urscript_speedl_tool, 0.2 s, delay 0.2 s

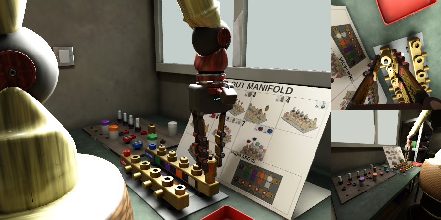R 99 259 591, 0 100 0, -95 0 -32, 27. Base. Camera 1215, -1 22 97, 100 3 0

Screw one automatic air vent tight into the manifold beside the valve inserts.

speedl(in_tool([0.001, -0.002, 0.000, 0.01, 0.02, 2.26]), a=5)
rq_move(218)
set_base([0.000, 0.000, 0.00])
